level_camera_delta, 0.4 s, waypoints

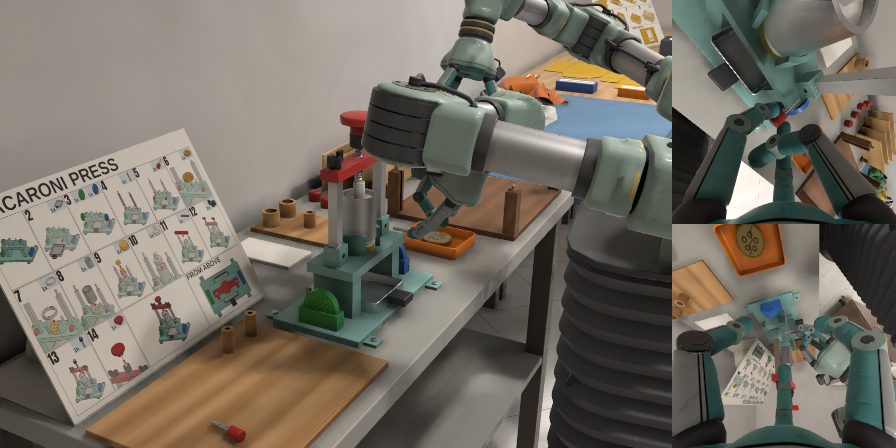R 203 376 1409, -23 91 -34, 28 -28 -92, 77, tips 0 -47 147, 40 23 146, -40 23 146. L 129 497 1258, -52 80 30, -69 -60 40, 23, tips 0 -28 102, 14 -7 150, -13 -8 150. Base. Camera 620, 0 37 93, 100 0 0

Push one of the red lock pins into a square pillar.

R507515508498488504501t500500500i500501500m500500500 L500500500500501499485t500500499i493501498m508501497 B500500500
